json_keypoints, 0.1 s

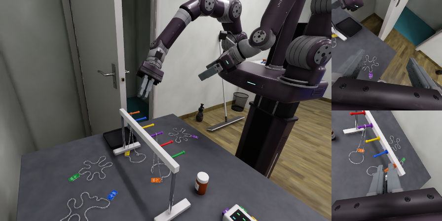R 609 4 1057, 46 59 -66, 87 -14 48, 10. L 337 -3 1134, 42 -65 -63, -74 -65 18, 94. Base. Camera 752 590 1292, -34 -83 -44, -93 35 6
{"right": {"points": [554.3, -67.4, 1136.9, 596.4, 5.8, 1050.3, 622.4, 1.7, 1064.7]}, "left": {"points": [286.3, 75.2, 1209.7, 294.3, -40.1, 1144.2, 378.7, 33.8, 1123.8]}, "base": [0.0, 0.0, 0.000]}

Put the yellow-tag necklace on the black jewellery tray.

{"right": {"points": [566.4, -46.3, 1109.2, 613.5, 25.2, 1024.2, 634.5, 21.8, 1036.6]}, "left": {"points": [286.5, 75.5, 1209.6, 294.6, -39.8, 1144.1, 379.0, 34.0, 1123.7]}, "base": [0.1, 0.0, 0.000]}
